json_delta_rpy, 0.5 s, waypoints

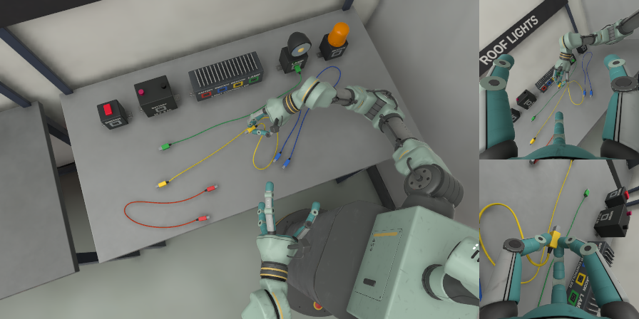R 532 -283 127, 58 42 -70, 76 -59 27, 6, tips 0 -22 146, 6 2 146, -5 2 147. L 366 -44 363, 24 -95 -20, -97 -24 -1, 142, tips 0 82 147, 71 -41 147, -71 -41 147. Base. Camera 432 91 1129, 9 -24 -97, -91 -40 2

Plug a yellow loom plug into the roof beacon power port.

{"right": {"position": {"x": 4.2, "y": 4.2, "z": -1.4}, "rotation": {"roll": -0.2, "pitch": 0.3, "yaw": 0.0}, "grip": 0.10, "thumb": {"thumb_x": 0.0, "thumb_y": 17.2, "thumb_z": -8.2}, "index": {"index_x": -21.9, "index_y": -11.5, "index_z": -16.4}, "middle": {"middle_x": 23.4, "middle_y": -13.1, "middle_z": -18.4}}, "left": {"position": {"x": 5.3, "y": 5.0, "z": -1.4}, "rotation": {"roll": -0.2, "pitch": 0.1, "yaw": 0.0}}, "base": {"forward": -15.4, "left": -12.1, "turn_left": -1.4}}
